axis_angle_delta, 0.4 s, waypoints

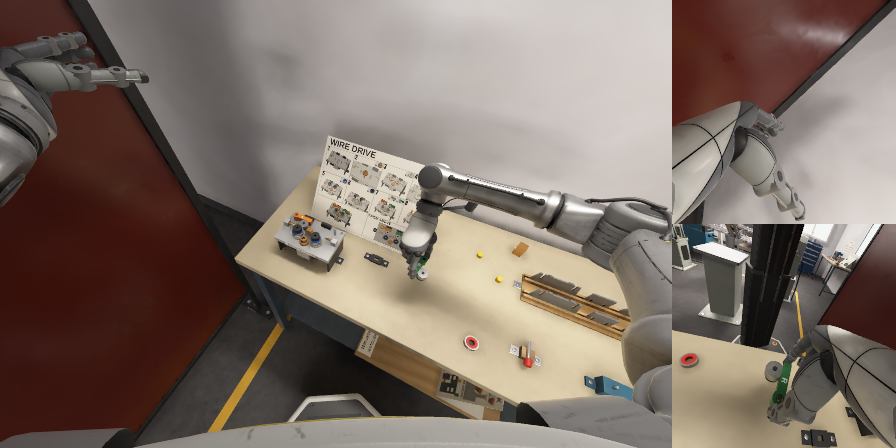R 481 -252 144, -18 -19 -96, -69 73 -2, 42, tips 12 12 134, 17 90 135, 7 49 67, -11 47 60. L 552 290 635, 83 -55 -10, -56 -82 -7, 104, tips 9 10 133, 25 -112 135, 6 -113 135, -11 -113 131. Base. Camera 131 -3 782, 62 -3 -78, -5 -100 0

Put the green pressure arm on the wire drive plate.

right position: 6.0 9.8 1.6; rotation: 0.01 -0.02 -1.00 26.5; gripper: 2.6; thumb: 0.0 1.8 -0.2; index: 0.1 -1.7 -0.2; middle: 0.0 -0.1 0.1; ring: 0.0 0.0 0.0
left position: 0.0 0.0 0.0
base: 0.0 0.0 0.0
